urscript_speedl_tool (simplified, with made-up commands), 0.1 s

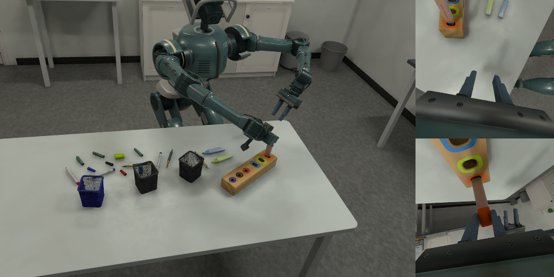R 348 891 1152, 54 62 57, -70 -5 71, 27. L 412 915 1357, -42 87 -26, -54 -1 84, 38. Base. Camera 1045, 6 62 78, 100 -9 0

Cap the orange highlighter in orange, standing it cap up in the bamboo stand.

right: speedl(in_tool([0.027, -0.003, 0.021, 0.00, 0.00, 0.00]), a=5)
right: rq_move(206)
left: speedl(in_tool([0.000, 0.000, 0.000, 0.00, 0.00, 0.00]), a=5)
left: rq_move(168)
set_base([0.000, 0.000, 0.00])
